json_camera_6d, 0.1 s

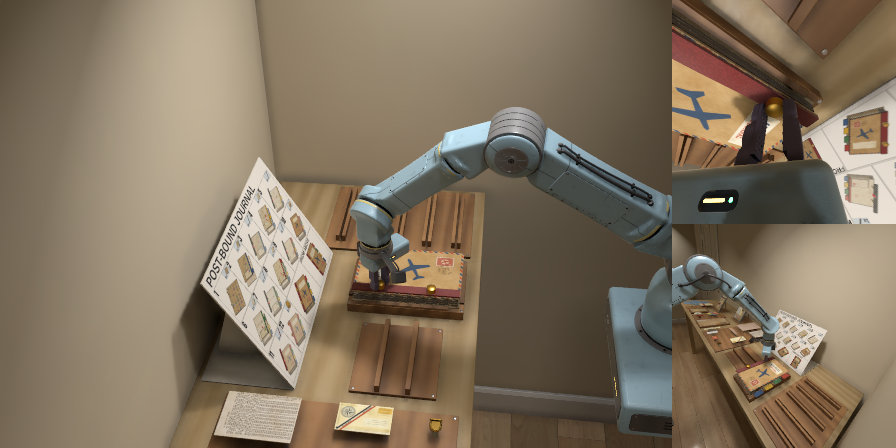R 86 125 1760, 5 80 60, -77 41 -49, 19. Base. Camera 1240, -5 -79 -61
{"arm": {"position": [0.086, 0.125, 1.760], "rotation": [0.641, 0.439, -0.630, -0.767, 0.414, -0.491], "gripper": 0.019}, "base": [0.000, 0.000, 0.000]}

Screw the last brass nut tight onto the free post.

{"arm": {"position": [0.084, 0.124, 1.764], "rotation": [0.186, 0.585, -0.789, -0.981, 0.156, -0.116], "gripper": 0.000}, "base": [0.000, 0.000, 0.000]}
